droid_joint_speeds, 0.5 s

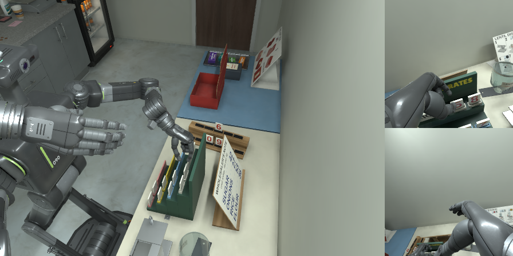R joints 113 38 -35 90 84 -101 87, 410 -154 730, 20 78 -60, 97 -23 3, 96, tips 15 -12 123, 21 106 124, 4 106 125, -13 107 122, -28 104 102. L joints 63 49 -54 121 48 -77 76, 490 138 289, 13 -37 -92, -99 -13 -9, 9, tips 15 -30 125, 16 -63 125, 6 -43 72, -10 -39 65, -21 -39 59. Torso joints 379. Base. Camera 710 -496 1106, -20 69 -70, 96 27 -1

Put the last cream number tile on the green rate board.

[0.00, 0.00, 0.00, 0.00, 0.00, 0.00, 0.00, 0.00, 0.000, 0.000, 0.000, 0.000, 0.000, 0.000, 0.000, 0.000, 0.000, 0.000, 0.000, 0.000, 0.000, 0.000, 0.000, 0.06, 0.35, 0.24, 0.18, 0.39, -0.04, -0.12, 0.91, 0.000, 0.000, 0.000, 0.000, 0.000, 0.000, 0.000, 0.000, 0.000, 0.000, -0.003, 0.001, 0.000, 0.000, 0.000, 0.000, 0.000, 0.000, 0.000]
